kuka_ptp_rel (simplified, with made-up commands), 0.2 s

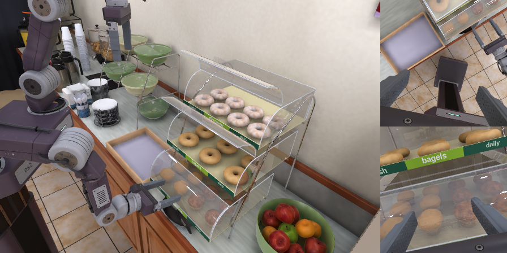R joints -5 87 91 140 72 1, 570 19 1116, 68 67 -28, 70 -71 0, 90. L joints 0 15 52 0 112 0, 391 188 1588, 0 0 -100, 0 -100 0, 110. Torso joints 990. Camera 683 -649 1866, -5 83 -56, 100 9 3

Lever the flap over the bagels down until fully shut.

R: PTP_REL {A1 -0.17, A2 -9.22, A3 8.11, A4 -0.23, A5 -1.23, A6 0.82}
L: PTP_REL {A1 0.03, A2 0.17, A3 -0.21, A4 0.01, A5 0.06, A6 -0.03}
